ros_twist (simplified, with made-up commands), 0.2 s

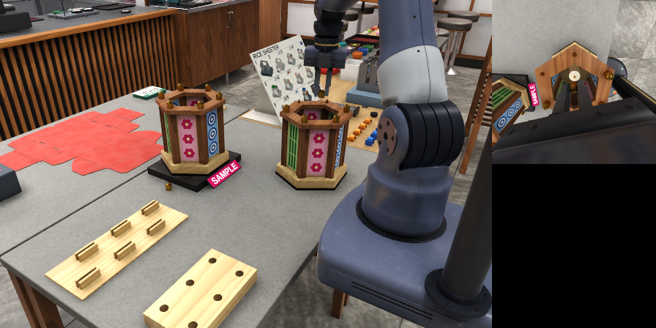R 379 -353 258, 0 1 -100, -95 -32 -1, 17. Base. Camera -20 666 628, 47 -73 -49, -84 -54 -1

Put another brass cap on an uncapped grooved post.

twist: {linear: {x: 0.003, y: -0.170, z: -0.025}, angular: {x: 0.00, y: 0.00, z: 0.00}}
gripper: {position: 0.000}
cmd_vel: {linear: {x: 0.000, y: 0.000}, angular: {z: 0.00}}
